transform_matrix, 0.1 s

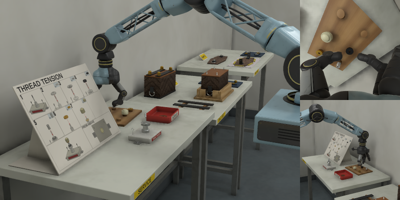R 902 -150 46, -1 -2 -100, 73 68 -2, 41, tips 0 -33 158, 30 125 157, 0 31 160, -30 125 157. Camera -93 1389 578, 44 -86 -27, -89 -46 0
matrix: -0.683 0.731 -0.008 0.902 0.731 0.682 -0.016 -0.150 -0.006 -0.017 -1.000 0.046; gripper: 0.041; thumb: 0.000 -0.033 0.158; index: 0.030 0.125 0.157; middle: 0.000 0.031 0.160; ring: -0.030 0.125 0.157

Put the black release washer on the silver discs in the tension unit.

matrix: -0.683 0.730 -0.007 0.902 0.731 0.683 -0.015 -0.150 -0.006 -0.015 -1.000 0.043; gripper: 0.037; thumb: 0.000 -0.029 0.158; index: 0.030 0.124 0.157; middle: 0.000 0.028 0.160
